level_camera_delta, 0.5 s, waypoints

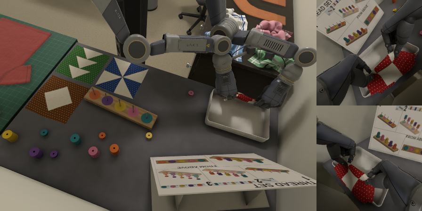R 376 668 442, 46 88 10, 1 10 -99, 0, tips 13 43 125, 20 53 126, 6 45 62, -11 44 55, -22 42 51. L 480 666 409, -3 99 13, 48 -11 87, 0, tips 16 -40 123, 17 -53 124, 7 -45 63, -10 -43 56, -22 -42 51. Base. Camera 740, 8 87 49, 100 -9 0

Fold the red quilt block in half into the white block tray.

R493507482t503520493i499481492m500500500r500500500l500500500 L493507482500500500500t503472486i505526486m500500500r500500500l500500500 B500500500
